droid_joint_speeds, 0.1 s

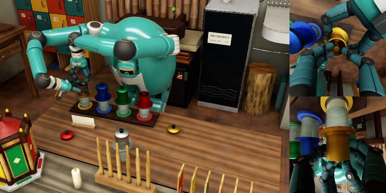R joints 109 63 -93 92 150 -94 153, 366 -140 888, -80 29 -52, -34 -94 -1, 48, tips 0 -33 145, 12 33 146, -12 32 146. L joints 132 20 -78 94 -76 86 27, 362 -143 929, 1 -1 -100, 27 -96 2, 17, tips 0 18 145, 12 -17 146, -12 -16 146. Torso joints 386. Base. Camera 1423 823 1723, -74 -41 -54, -47 88 -2

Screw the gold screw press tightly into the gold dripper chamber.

[-0.05, -0.03, -0.02, -0.03, -0.01, 0.01, -0.03, 0.73, 0.000, 0.000, 0.000, 0.000, 0.000, 0.000, 0.000, 0.000, 0.000, 0.14, 0.03, -0.24, -0.01, 0.22, -0.23, 1.88, 0.86, 0.000, 0.000, 0.000, 0.000, 0.000, 0.000, 0.000, 0.000, 0.000, 0.015, 0.000, 0.000, 0.00]
